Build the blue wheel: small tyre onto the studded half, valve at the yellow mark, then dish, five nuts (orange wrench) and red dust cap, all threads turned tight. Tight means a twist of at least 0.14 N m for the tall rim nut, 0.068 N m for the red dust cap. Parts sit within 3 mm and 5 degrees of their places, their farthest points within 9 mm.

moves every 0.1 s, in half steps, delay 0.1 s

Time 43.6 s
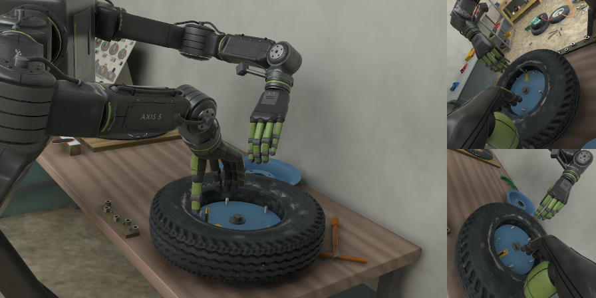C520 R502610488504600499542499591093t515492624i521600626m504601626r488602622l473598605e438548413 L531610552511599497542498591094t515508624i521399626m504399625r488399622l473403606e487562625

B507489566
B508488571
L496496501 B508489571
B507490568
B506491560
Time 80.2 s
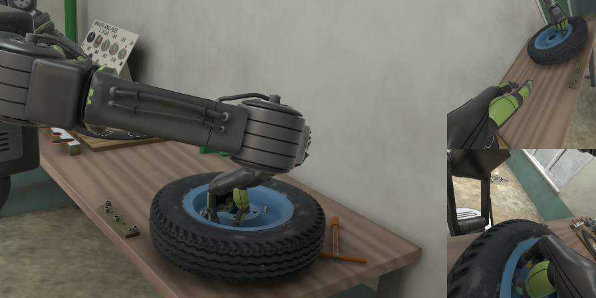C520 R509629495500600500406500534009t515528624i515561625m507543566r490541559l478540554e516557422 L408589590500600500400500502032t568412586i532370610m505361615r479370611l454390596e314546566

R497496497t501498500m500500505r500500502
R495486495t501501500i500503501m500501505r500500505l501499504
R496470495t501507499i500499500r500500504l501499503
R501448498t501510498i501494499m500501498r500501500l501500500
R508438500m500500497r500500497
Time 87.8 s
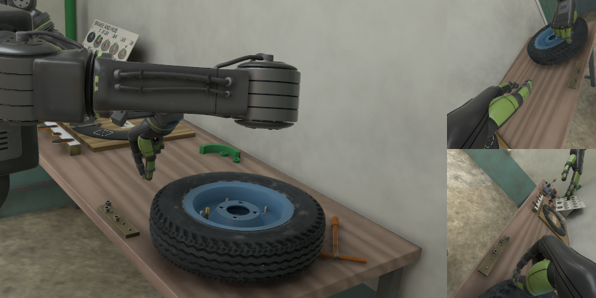C520 R469612519509599506443500582001t515536624i516559625m506545565r490542558l478541552e516547434 L408589590500600500400500502032t568412586i532370610m505361615r479370611l454390596e314546567

R604494506
R610498506
R610500506
R610498506
R610498506
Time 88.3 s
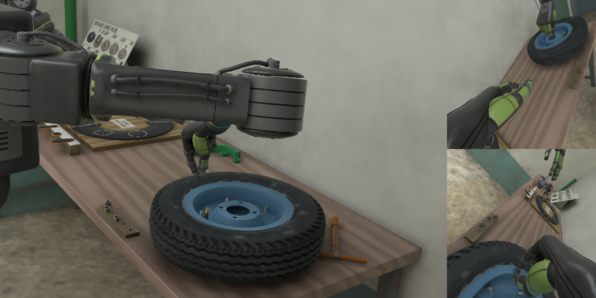C520 R497611521509599506444500583001t515536624i516559625m506545565r490542558l478541552e517547427 L408589590500600500400500502032t568412586i532370610m505361615r479370611l454390596e314546567

R610498506499500498500e499508511
R610500506
R606500508
R587514505
R565530502
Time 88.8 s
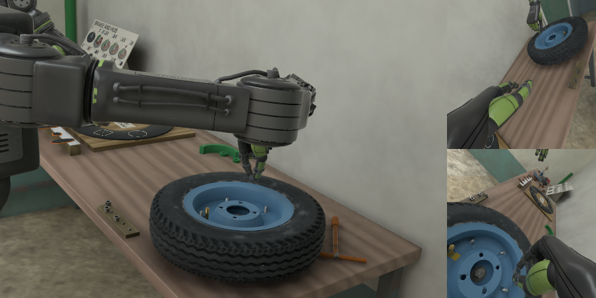C520 R526611523509599506444500583001t515536624i516559625m506545565r490542558l478541552e516551431 L408589590500600500400500502032t568412586i532370610m505361615r479370611l454390596e314547567

R537548500
R514556498
R499540498
hold
R499498498
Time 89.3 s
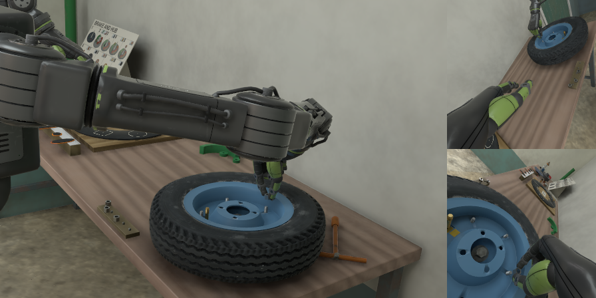C520 R533622523509599506444500583001t515536624i516559625m506545565r490542558l478541552e515558436 L408589590500600500400500502032t568412586i532370610m505361615r479370611l454390596e314546566

hold
R499500498
R499512498e498500509
R499522498
R499520498
R498516499
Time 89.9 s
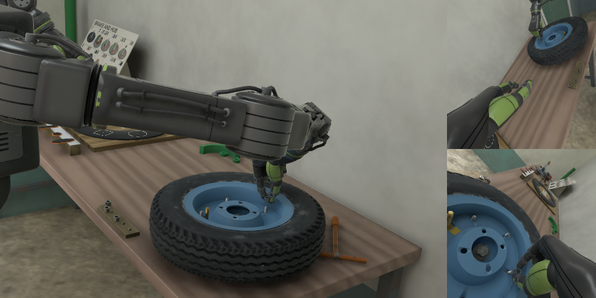C520 R533625523509599506444500583001t515536624i516559625m506545565r490542558l478541552e514559437 L408589590500600500400500502032t568412586i532370610m505361615r479370611l454390596e314546566

R499510498
R499508498
hold
hold
hold
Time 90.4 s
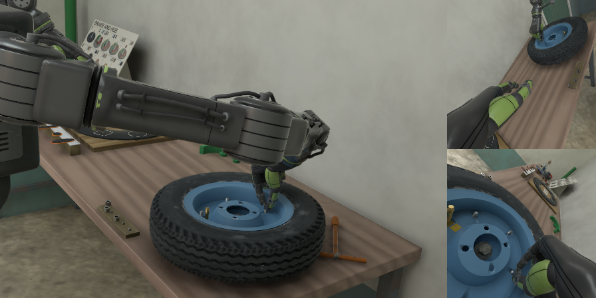C520 R533628524509599506444500583001t515536624i516559625m506545565r490542558l478541552e514561438 L408589590500600500400500502032t568412586i532370610m505361615r479370611l454390596e314546566

R499502496
R499504496t501505498i501495498r500501500
Rt500502500i500498500r500501500
Rt500499500i500501500r500499500
Rt500497500i500503500r500499500
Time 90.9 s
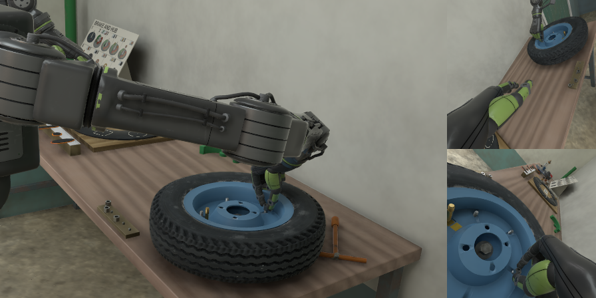C520 R533629524509599506444500583002t515536624i516560625m506545565r490542558l478541552e514561438 L408589590500600500400500502032t568412586i532370610m505361615r479370611l454390596e314546566

Rt500495500i499504500
hold
Rt500496500m500500502r500500502l500500502
Rl501498503
Rm500498505r500499506l501498505
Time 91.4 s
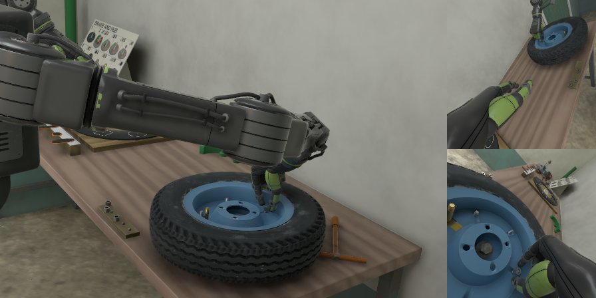C520 R533629524509599506444500583009t515530625i515564626m506545565r490541558l478541552e514561438 L408589590500600500400500502032t568412586i532370610m505361615r479370611l454390596e314546566

Rm500499504l500500503
Rr500500504l500500503
R499486498m500500502r500500502
R501470498m500500502r500500502l501499503
R502448493m500500502l500500502
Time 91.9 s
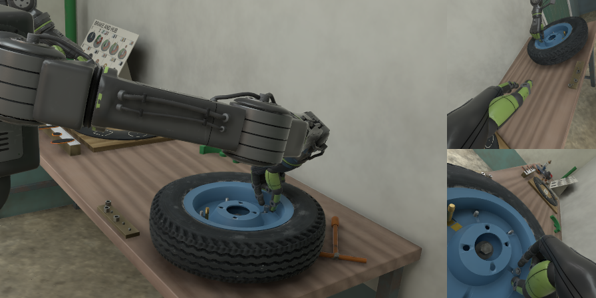C520 R533628524509599506444500583010t515529624i515565626m507544570r490540564l478539558e514561438 L408589590500600500400500502032t568412586i532370610m505361615r479370611l454390596e314546566

R504438491m500500502l500500501
R500456494m500500502
Rm500500502
R499498498m500500502
hold
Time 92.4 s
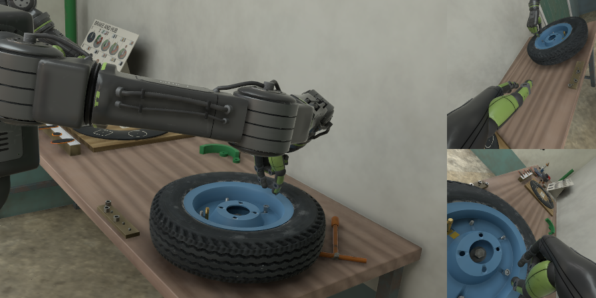C520 R533618523509599506444500583010t515529624i515565626m507543573r490540566l478539559e515556435 L408589590500600500400500502032t568412586i532370610m505361615r479370611l454390596e314546566

R498494499t500499500i500501499
R489468499501500502500
R474446503499500502500i500501500e503470497
R441456512e504468499
R412482521499498502500e502482506
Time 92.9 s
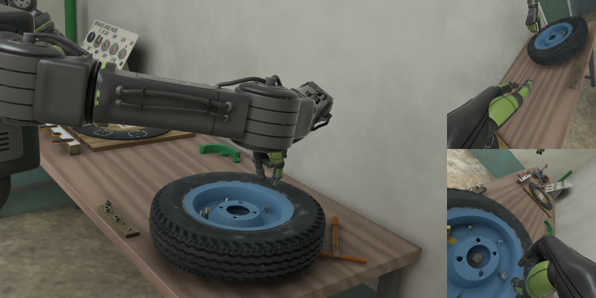C520 R531612523508600506444500583011t515528624i515565625m507543574r490540566l478539559e516553434 L408589590500600500400500502032t568412586i532370610m505361615r479370611l454390596e314546566

R397496525e499490513
R393496526e499490517
R393498526501498502500e497490526
R392500524499498502500e495490533
R394496524499498502500e492488540
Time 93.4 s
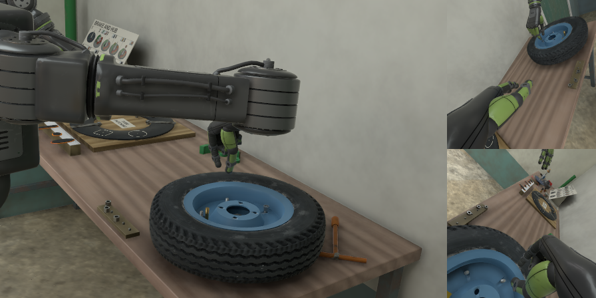C520 R505610531507600504443500582011t515528624i515566626m507543574r490540566l478539559e515549437 L408589590500600500400500502032t568412586i532370610m505361615r479370611l454390596e314546566

R394496524499498504500e490482546
R392498524e488484553
R392496524499500502500
R395496525
R395498525499498502500
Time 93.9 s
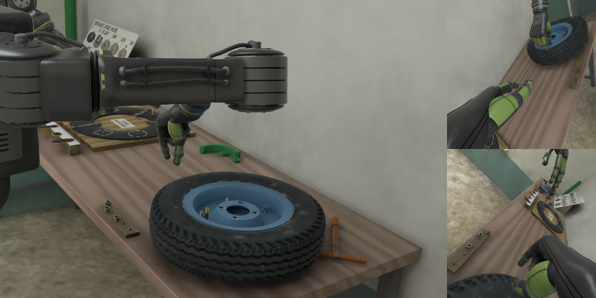C520 R477610538505600503442501581011t515528624i515566626m507543574r490540566l478539559e513544449 L408589590500600500400500502032t568412586i532370610m505361615r479370611l454390596e314546567

R394498524499498504500e469490567
R400500522e465488566
R414510518501498502500e465500560
R433526513499498502500e471514545
R457538508e477522536
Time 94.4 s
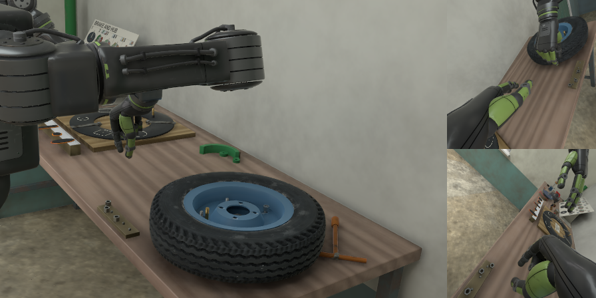C520 R450612546503600501441501581011t515528624i515566626m507543574r490540566l478539559e504542466 L408589590500600500400500502032t568412586i532370610m505361615r479370611l454390596e314546567

R480556502499500502500
R493564498
R499566498501498502500
R499570498501498502500
R499566498501498502500
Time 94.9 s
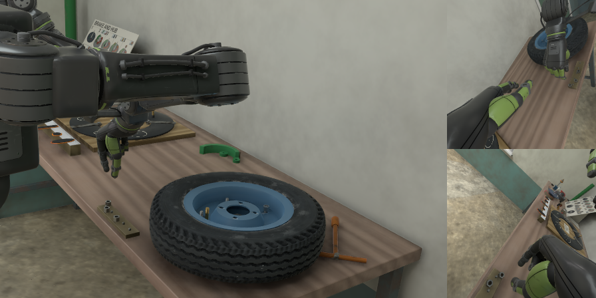C520 R444626547501600500440500580011t515528624i515566626m507543574r490540566l478539559e500551472 L408589590500600500400500502032t568412586i532370610m505361615r479370611l454390596e314546567

R499540498
R501514496
R499498496500500500500
hold
R499496498
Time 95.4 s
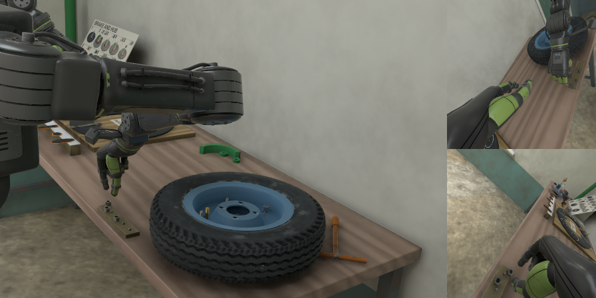C520 R444636547500600500439500579011t515528624i515566626m507543574r490540566l478539559e499558472 L408589590500600500400500502032t568412586i532370610m505361615r479370611l454390596e314546567

R499500498
R497512503500496500500
R493526504500494500500e485518513
R493528504501494502500e485518513
R496522501e490516507
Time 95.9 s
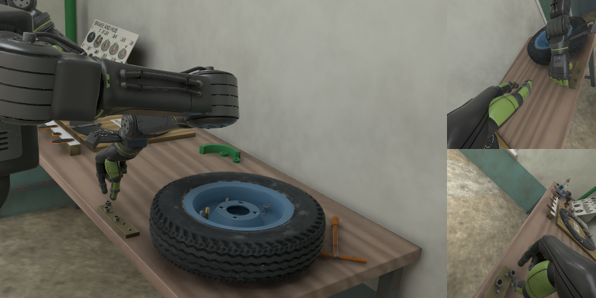C520 R443640548500600500437500578011t515528624i515566626m507543574r490540566l478539559e497560473 L408589590500600500400500502032t568412586i532370610m505361615r479370611l454390596e314546567

R498518499502498499500e493514504
R499514498e494514502
R499508498
hold
hold
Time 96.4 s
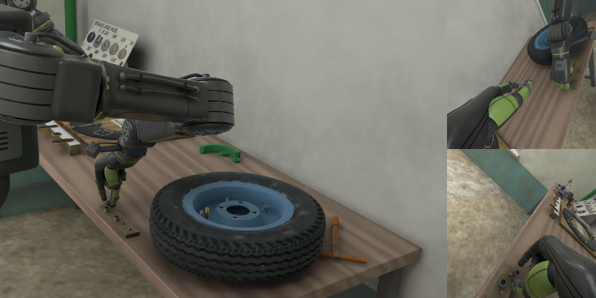C520 R442644549500600500436500577011t515528624i515566626m507543574r490540566l478539559e496563474 L408589590500600500400500502032t568412586i532370610m505361615r479370611l454390596e314546567

Rt500505500i500494500
hold
Rt500505500i501494500
Rt500504500i501493500
Rt500504500i501494500
Rt500501500i500497499
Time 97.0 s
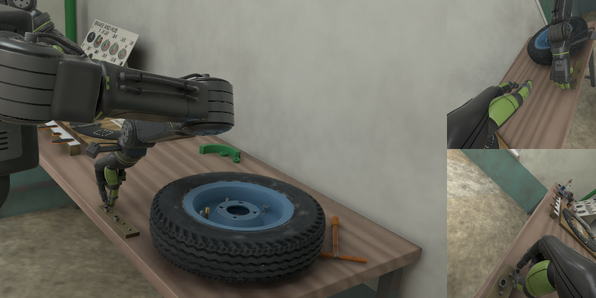C520 R442644549500600500436500577003t515533625i516559626m507543574r490540566l478539559e496563474 L408589590500600500400500502032t568412586i532370610m505361615r479370611l454390596e314546567

Rt501506498i501494497m500500499r500500499l501500499
Rt501508497i501493497m500500497r500500497l501500497
Rt501510497i501492497
R501492496t501509498i501492498m500500497r500500497
R501484496t501508498m500500497r500500497l501501498
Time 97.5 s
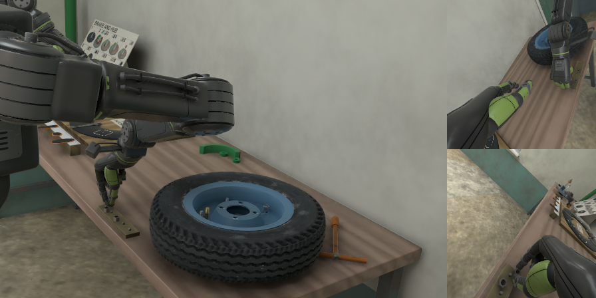C520 R443644549500600500436500577001t515534624i516557625m507543572r490540563l479539557e496563474 L408589590500600500400500502032t568412586i532370610m505361615r479370611l454390596e314546567

R499480498m500500497l501501498
R498478499m500500497r500500497l500501498
R499472498
R501468498m500500497r500501498l500500498
R501476496
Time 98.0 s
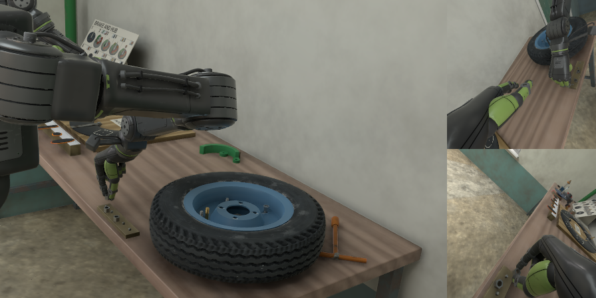C520 R443639549500600501436500577001t515534624i516558626m507544568r490540560l479540554e497561474 L408589590500600500400500502032t568412586i532370610m505361615r479370611l454390596e314546567

R499490496
Rm500501498r500501499l500501499
hold
R499492498500502500500
R501462498500508500500
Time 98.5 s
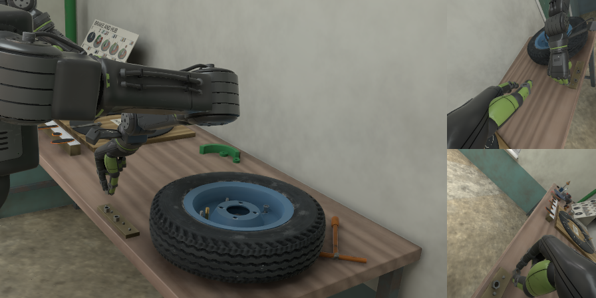C520 R442637549500600500436500577002t515534624i516558626m507545564r490542558l478541552e498559474 L408589590500600500400500502032t568412586i532370610m505361615r479370611l454390596e314546567

R501428496500516500500e509444502
R501412496500520500500
R503414495500520500500
R513424488498518501500
R528438480498518501500
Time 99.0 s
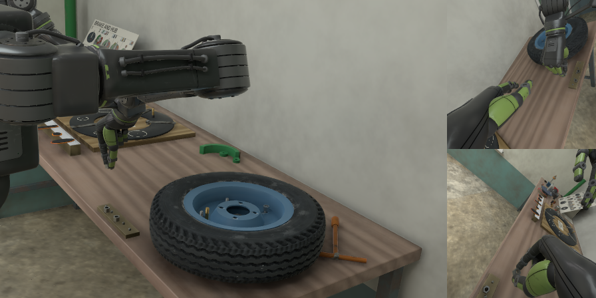C520 R443618549500600501448499586002t515534624i516558626m507545564r490542558l478541552e500547472 L408589590500600500400500502032t568412586i532370610m505361615r479370611l454390596e314546567

R547458468500520500500e526466459
R567476456500520500500e532474445
R581488448500520500500
R586494445500518500500
R590500442498518501500
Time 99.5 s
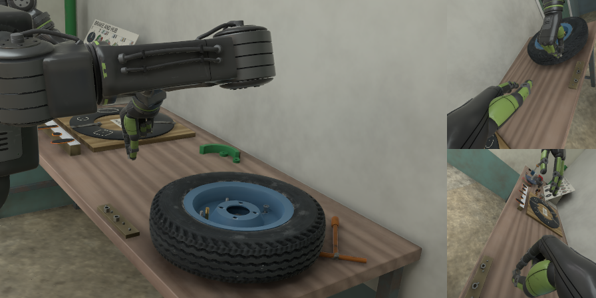C520 R459610538500600501465499594002t515534624i516558626m507545564r490542558l478541552e509539458 L408589590500600500400500502032t568412586i532370610m505361615r479370611l454390596e314546567

R588500444500518500500e528494415
R588500444500520500500e522494417
R588498444500520500500e517496418
R590498443498520499500
R587502446498520499500
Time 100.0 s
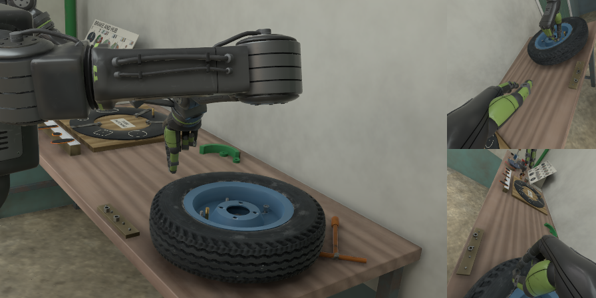C520 R483610523500600501482499598002t515534624i516558626m507545564r490542558l478541552e516538435 L408589590500600500400500502032t568412586i532370610m505361615r479370611l454390596e314546566

R570514455500518500500
R552528464500518500500
R528546480500520500500
R510554493500520500500
R499538498
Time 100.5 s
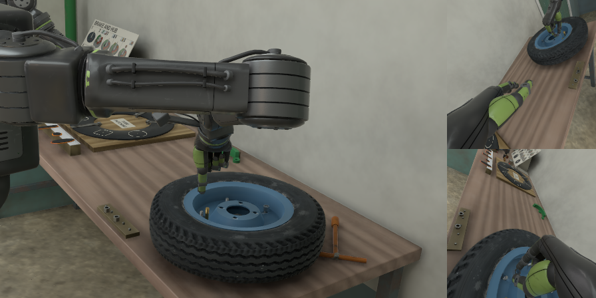C520 R497618514499600500500500600002t515534624i516558626m507545564r490542558l478541552e517542421 L408589590500600500400500502032t568412586i532370610m505361615r479370611l454390596e314546567

Re502502506
hold
hold
hold
hold
R503514497
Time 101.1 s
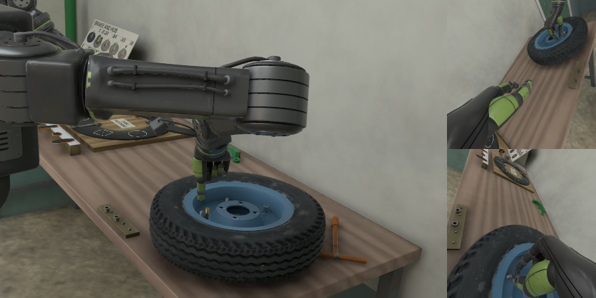C520 R497621514500600500503500600002t515534624i516558626m507545564r490542558l478541552e517545422 L408589590500600500400500502032t568412586i532370610m505361615r479370611l454390596e314546567

R504530499
R503530497
R501522498
R501514498
R499510498
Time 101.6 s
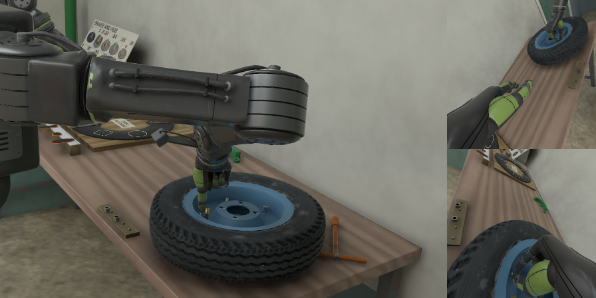C520 R498627514500600500503500600002t515534624i516558626m507545564r490542558l478541552e517548423 L408589590500600500400500502032t568412586i532370610m505361615r479370611l454390596e314546567

hold
hold
R501498498
hold
hold
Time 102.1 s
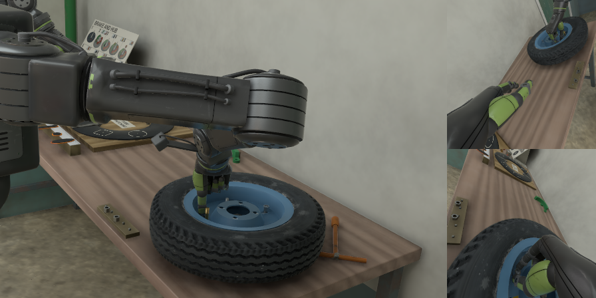C520 R498629514500600500503500600002t515534624i516558626m507545564r490542558l478541552e517549423 L408589590500600500400500502032t568412586i532370610m505361615r479370611l454390596e314546567

R499502498
R499506498t500506498i501493498
Rt500502499i500498499
Rt500499500i500501500
Rt500497500i499503500
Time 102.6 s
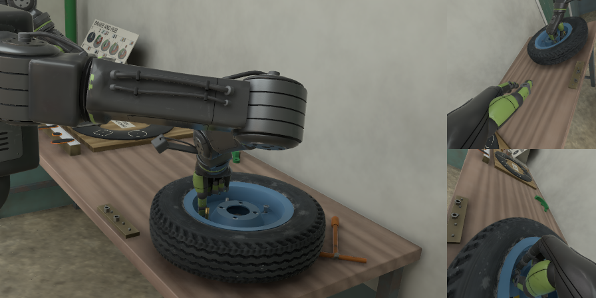C520 R498630515500600500503500600002t515534624i516558626m507545564r490542558l478541552e516550424 L408589590500600500400500502032t568412586i532370610m505361615r479370611l454390596e314546567

Rt500495500i499505500
Rt500494500i499507499m500500502r500500502l500499503
Rt501498500i500504499m500497505
Rm500498505r500499506
R499496496t500501500m499500503l500500502
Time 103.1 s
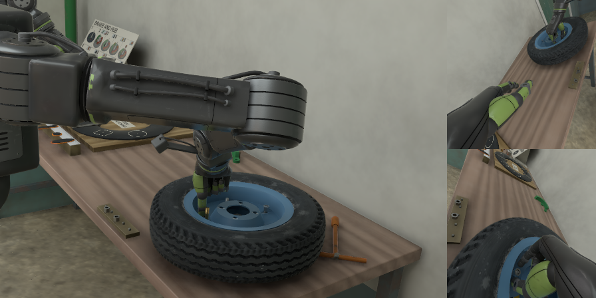C520 R498630514500600500503500600011t515528624i515565625m507544566r490542559l478540554e516550424 L408589590500600500400500502032t568412586i532370610m505361615r479370611l454390596e314546567

R499486496m499500502r500499505
R501470498m500500502l500500502
R505450495m500500502
R504440491m500500502l500500502e500462485 Le503500503
R502456493m500500502r500500501
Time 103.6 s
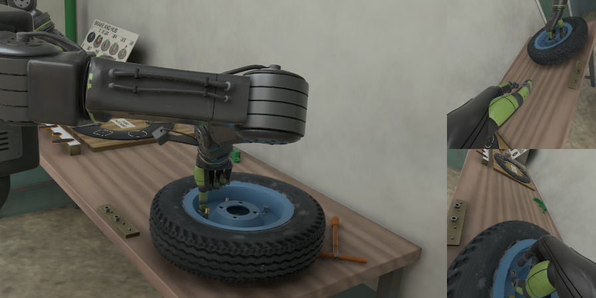C520 R499624514500600500503500600010t515529624i515565625m507543571r490540565l478540557e517546422 L408589590500600500400500502032t568412586i532370610m505361615r479370611l454390596e314546567

Rm500500502l501499502
R499498496
Rm500501502
R498494499499502498500t500499500i499500500
R490470503499506498500
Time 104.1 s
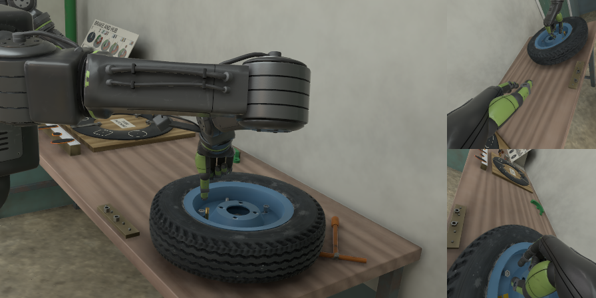C520 R499618513500600500503500600010t515529624i515565625m506543573r490540566l479539559e517543420 L408589590500600500400500502032t568412586i532370610m505361615r479370611l454390596e314546567

R476448509500508500500
R442458523500508500500
R412482533500508500500e498504567
R397496541500510500500e497510584
R397498541500510500500e489512594
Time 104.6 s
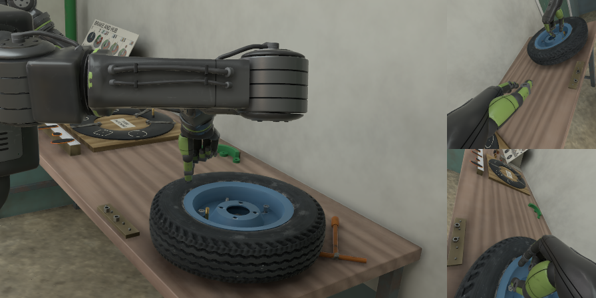C520 R488611518500600500510500600011t515528624i515565625m507543574r490540566l479539559e517541428 L408589590500600500400500502032t568412586i532370610m505361615r479370611l454390596e314546567

R397498541500510500500e481514601 Le500498500
R397500539501508502500e472518606
R397498539502508501500e463516606
R401500538502510499500
R414508533500510500500
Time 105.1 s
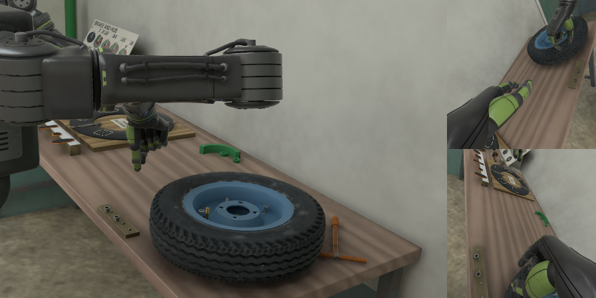C520 R460611530500600500518500598011t515528624i515565625m507543574r490540566l479539559e511545455 L408589590500600500400500502032t568412586i532370610m505361615r479370611l454390596e314546567

R428520526500510500500
R453538517500510500500
R474554510500508500500e472538533
R490564501502508499500e482542516
R497568497502508499500e484546509
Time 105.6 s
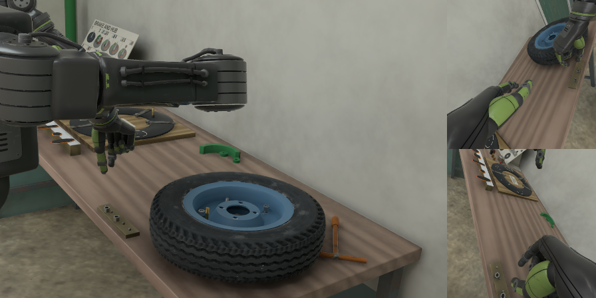C520 R444619538500600499527501596011t515528624i515565625m507543574r490540566l479539559e500553472 L408589590500600500400500502032t568412586i532370610m505361615r479370611l454390596e314546567

R501572496500510500500e485552504
R499566498500510500500e483548505
R499540498
hold
R501500498
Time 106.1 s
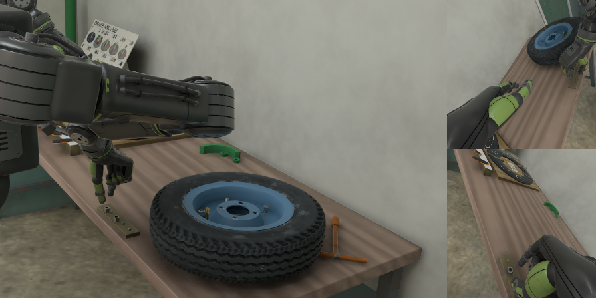C520 R444636538501600500534500594011t515528624i515565625m507543574r490540566l479539559e496565473 L408589590500600500400500502032t568412586i532370610m505361615r479370611l454390596e314546567

R501498496
R499500498500502500500
R500512506501510502500
R498524515501520502500
R499526513500518500500
